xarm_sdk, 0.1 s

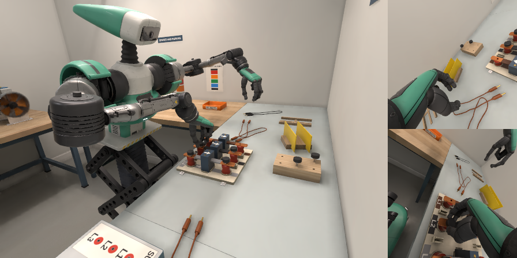R 342 32 867, -1 -2 -100, 27 96 -2, 16, tips 13 32 123, 24 63 125, 6 63 124, -10 41 58, -21 40 52. L 462 332 992, 0 0 -100, -94 34 0, 32, tips 15 -24 125, 23 -70 125, 6 -70 125, -10 -40 66, -22 -39 59. Base. Camera 701 -630 1216, -47 81 -36, 88 48 -6
right.set_servo_cartesian([342.3, 31.6, 866.6, -179.0, -0.1, 164.5])
right.set_gripper_position(142)
right.move_thumb(13.5, 32.3, 123.5)
right.move_index(24.4, 63.2, 124.5)
right.move_middle(6.1, 63.4, 124.4)
right.move_ring(-9.7, 40.9, 57.7)
right.move_little(-21.2, 39.8, 52.5)
left.set_servo_cartesian([462.3, 331.8, 992.4, 179.9, 0.0, -109.7])
left.set_gripper_position(279)
left.move_thumb(14.6, -23.7, 124.6)
left.move_index(23.4, -70.5, 125.4)
left.move_middle(6.4, -70.0, 125.4)
left.move_ring(-9.6, -39.9, 65.9)
left.move_little(-21.5, -38.9, 59.3)
base.move(0.0, 0.0, 0.0)

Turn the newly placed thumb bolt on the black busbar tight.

right.set_servo_cartesian([342.5, 32.8, 866.7, -179.0, 0.3, 140.0])
right.set_gripper_position(13)
right.move_thumb(20.5, 67.8, 106.0)
right.move_index(20.7, 45.5, 118.0)
right.move_middle(5.3, 45.5, 115.9)
right.move_ring(-9.7, 41.4, 56.5)
right.move_little(-20.7, 40.2, 52.1)
left.set_servo_cartesian([462.1, 332.4, 992.0, 179.9, 0.0, -109.7])
left.set_gripper_position(274)
left.move_thumb(14.7, -23.8, 124.7)
left.move_index(23.4, -69.7, 125.6)
left.move_middle(6.5, -69.9, 125.5)
left.move_ring(-9.6, -39.9, 66.0)
left.move_little(-21.4, -39.5, 59.4)
base.move(0.1, 0.1, 0.0)
